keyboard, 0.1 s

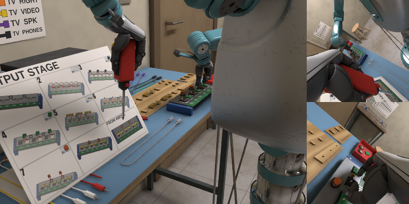R 195 402 1180, -4 100 5, 57 -1 82, 11, tips 18 29 106, 18 65 108, 7 43 73. L -66 206 763, -12 99 12, -69 0 -72, 35, tips 2 -13 123, 22 -61 125, 3 -66 126. Base. Camera 453, 0 37 93, 100 1 0

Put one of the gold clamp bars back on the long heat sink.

R> a8 r4 w1 q3 thumb -1 -1 0 index -1 2 -1 middle -1 0 1 L> x15
